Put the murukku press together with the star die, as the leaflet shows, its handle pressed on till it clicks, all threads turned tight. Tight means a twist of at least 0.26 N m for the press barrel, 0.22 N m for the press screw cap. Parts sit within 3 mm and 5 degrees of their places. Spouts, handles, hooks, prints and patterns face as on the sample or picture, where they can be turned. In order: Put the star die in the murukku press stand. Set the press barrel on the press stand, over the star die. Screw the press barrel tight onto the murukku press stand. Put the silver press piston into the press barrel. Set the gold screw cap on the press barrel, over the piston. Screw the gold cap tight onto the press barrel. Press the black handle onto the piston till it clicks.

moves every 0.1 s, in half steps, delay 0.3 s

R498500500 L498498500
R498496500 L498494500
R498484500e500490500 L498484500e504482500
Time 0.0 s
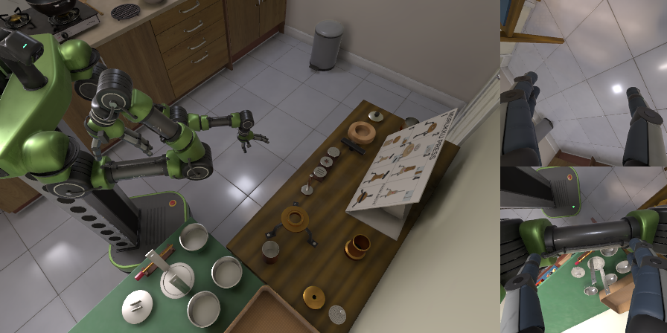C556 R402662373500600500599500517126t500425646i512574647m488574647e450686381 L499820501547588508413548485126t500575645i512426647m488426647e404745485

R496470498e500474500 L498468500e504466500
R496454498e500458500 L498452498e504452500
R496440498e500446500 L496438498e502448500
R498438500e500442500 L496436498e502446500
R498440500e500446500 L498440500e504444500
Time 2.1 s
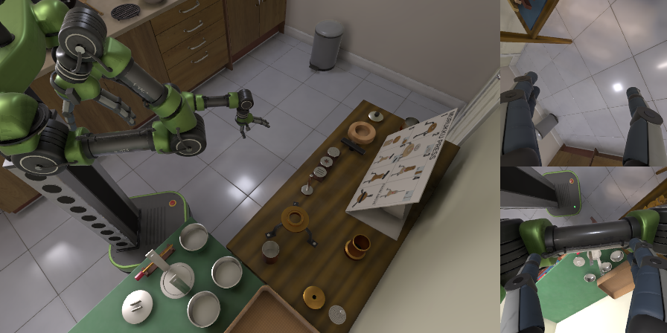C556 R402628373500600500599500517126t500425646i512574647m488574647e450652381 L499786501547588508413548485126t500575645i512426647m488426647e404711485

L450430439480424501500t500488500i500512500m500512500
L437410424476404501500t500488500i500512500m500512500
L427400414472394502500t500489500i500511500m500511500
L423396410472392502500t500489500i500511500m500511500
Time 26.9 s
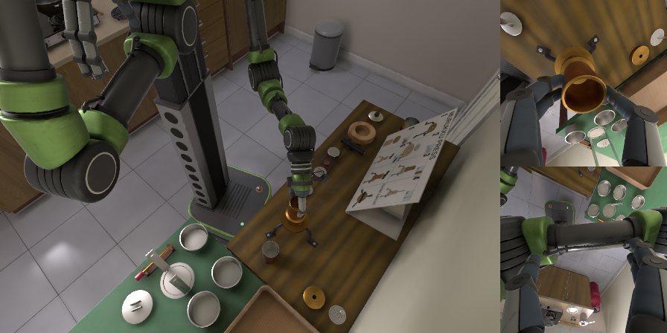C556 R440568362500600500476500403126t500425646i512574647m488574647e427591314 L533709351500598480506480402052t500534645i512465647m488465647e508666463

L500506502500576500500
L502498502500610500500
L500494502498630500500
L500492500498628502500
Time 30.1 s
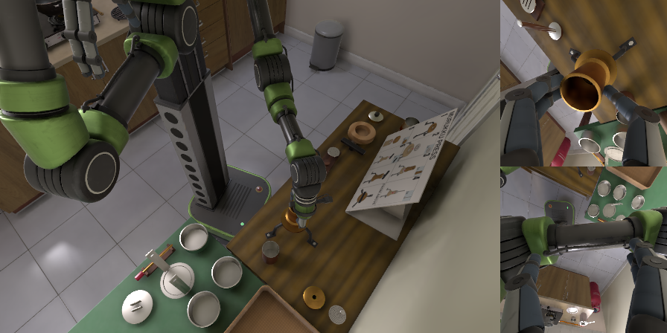C556 R440568362500600500476500403126t500425646i512574647m488574647e427591314 L533713350498595531506531405056t500537646i512464647m488465647e513640433

L496498504500520500500t500476494i500520496m500519496
L494496506500564500500t500477494
L492496508500608500500
L492498508500632500500
L492498508500642500500
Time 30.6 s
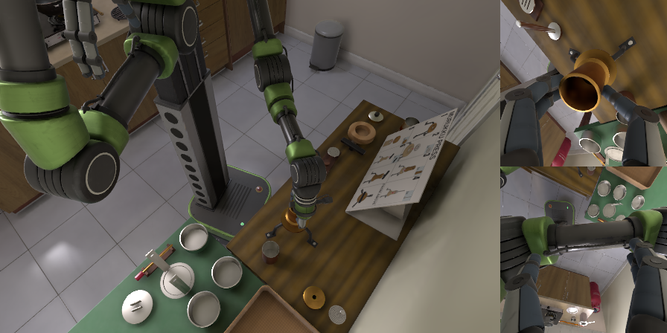C556 R440568362500600500476500403126t500425646i512574647m488574647e427591314 L533713350502595531494531405053t500535645i512465646m488466647e513641433

L493498510500644500500
L493498510502644500500
L495498510502644500500
L497498512502642500500
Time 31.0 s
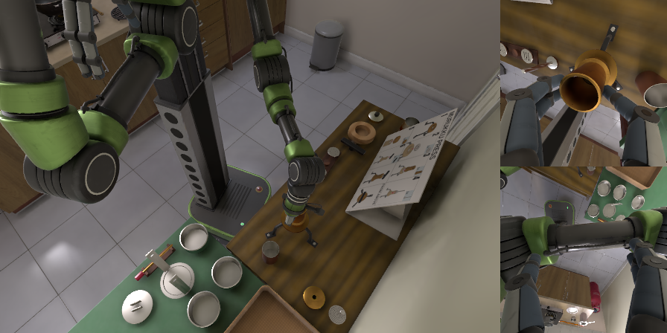C556 R440568362500600500476500403126t500425646i512574647m488574647e427591314 L533713350522595522435531431053t500535645i512465646m488466647e513642434

L497498512502642502500
L499498512502642500500
L501498510500644500500
L501498510500644500500
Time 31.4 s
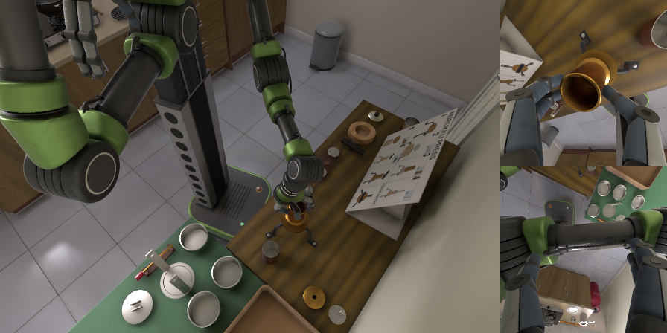C556 R440568362500600500476500403126t500425646i512574647m488574647e427591314 L533713351531595499405531504053t500535645i512465646m488466647e513643435

L502498508500642500500
L502498508500642500500
L504498506500642498500
L504498506500644498500
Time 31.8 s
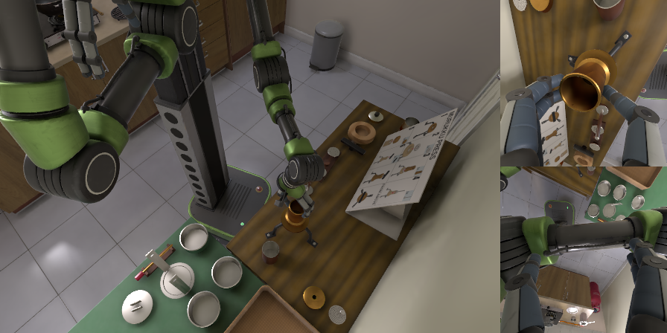C556 R440568362500600500476500403126t500425646i512574647m488574647e427591314 L533713351519595476440531574053t500535645i512465646m488466647e513644436

L504498504500644498500
L502498502500644498500
L502498500500644500500
L502498500500644500500
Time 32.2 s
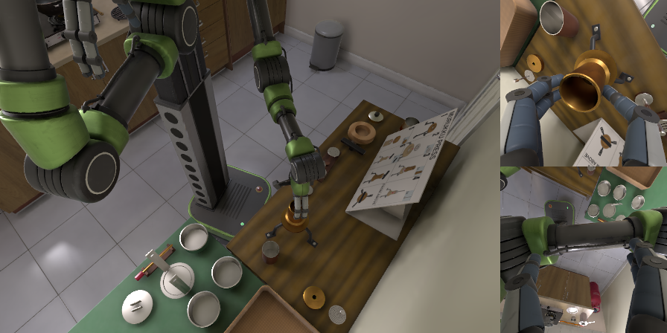C556 R440568362500600500476500403126t500425646i512574647m488574647e427591314 L534713351492595470525531592053t500535645i512465646m488466647e513644436

L500498500498644500500
L498498498498644498500
L498498498498644500500
L496498498498644500500
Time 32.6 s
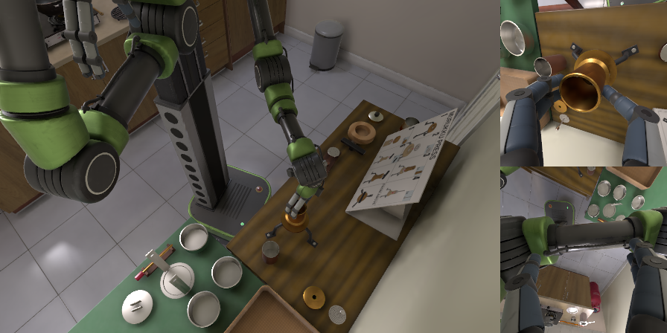C556 R440568362500600500476500403126t500425646i512574647m488574647e427591314 L534713351473595484580531551053t500535645i512465646m488466647e514642434

L494498498498644500500
L494498498498644500500
L492498500498644502500
L492498500498622502500t500487497i500511498m500510498
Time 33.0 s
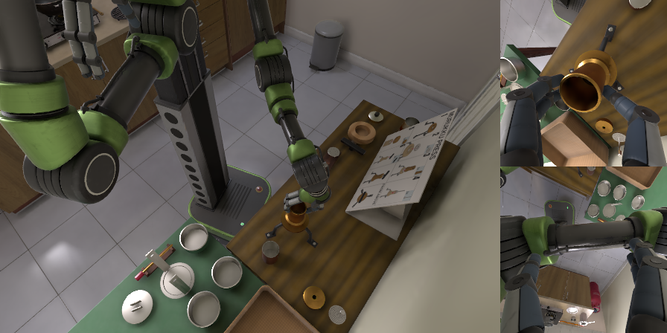C556 R440568362500600500476500403126t500425646i512574647m488574647e427591314 L534713350470595510591531474053t500535645i512465647m488466647e514641433

L494498502496578502500t500498500i500501500m500501500
Lt500501500i500498500m500498500
Lt500502500i500497500m500497500
L500498504500482502500t500502500i500496500m500496500
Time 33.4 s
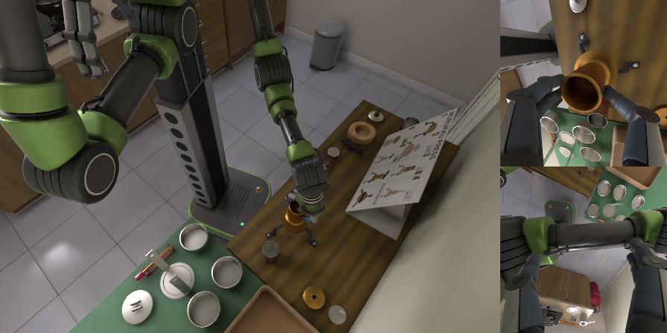C556 R440568362500600500476500403126t500425646i512574647m488574647e427591314 L534713350486595528546531417053t500536645i512466647m488466647e513640433

L500498504500436502500t500505500i500493500m500492500
L502498506500392500500t500506500
L502498508500366500500m500496500
L503498510500358498500t500502501
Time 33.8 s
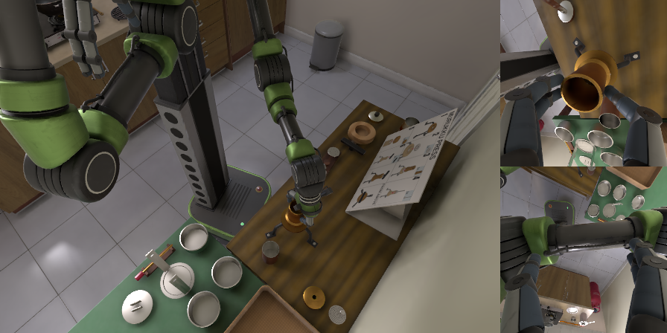C556 R440568362500600500476500403126t500425646i512574647m488574647e427591314 L534713350484595527548531418062t500540645i512461647m488462647e514640433

L501498510500358498500t500500501
L501498510500358498500
L498496508498356498500t500499500
L498496508500356498500
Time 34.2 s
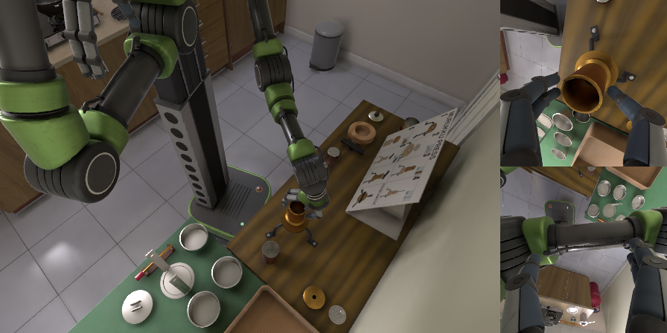C556 R440568362500600500476500403126t500425646i512574647m488574647e427591314 L534713351469595508592532478070t500545646i512457647m488458647e514642434

L496498508500356500500
L494498508500358500500
L494498508500358500500
L492498506502358500500
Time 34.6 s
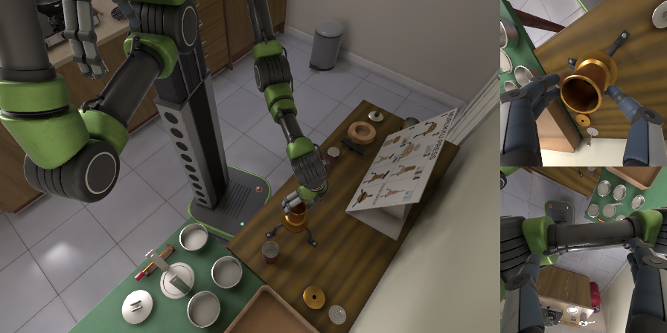C556 R440568362500600500476500403126t500425646i512574647m488574647e427591314 L534713351473595484583531547069t500544646i512457647m488458647e513643436

L492498506502358500500
L492498504502358500500
L494498504500356500500
L494498502500356500500
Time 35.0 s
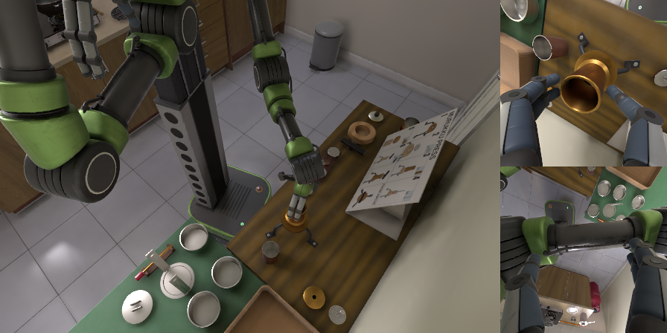C556 R440568362500600500476500403126t500425646i512574647m488574647e427591314 L533713351494595469520531593069t500544646i512457647m488458647e513644436

L496498502500356500500
L496496500500356502500
L496496498500356502500
L496498498500356502500
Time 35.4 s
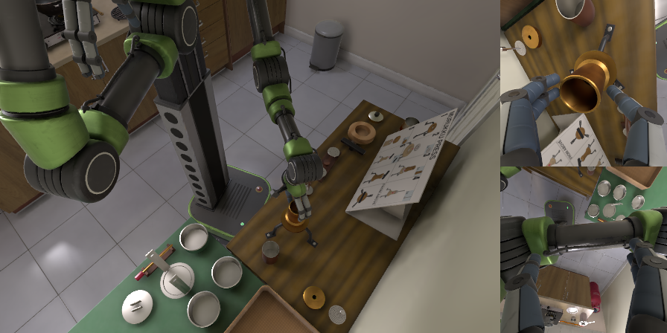C556 R440568362500600500476500403126t500425646i512574647m488574647e427591314 L533713351522595477436531570069t500544646i512457647m488458647e512644435

L498498498500358500500
L498498500500358500500
L500498498498358500500
L502498498498356500500
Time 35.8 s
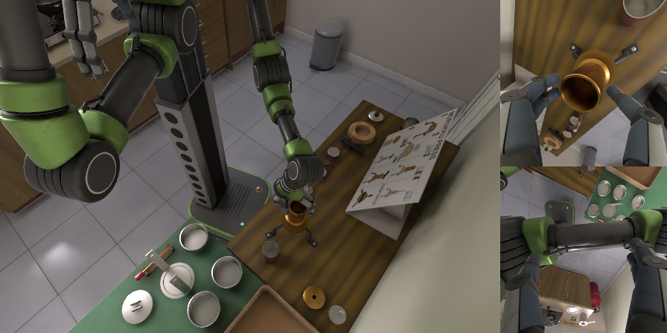C556 R440568362500600500476500403126t500425646i512574647m488574647e427591314 L533713350531595501405531498069t500544646i512457647m488458647e513642434

L504498498498356500500
L504498500498356500500
L504498502498358500500
L502498502498380500500t500495500i500505500m500505500
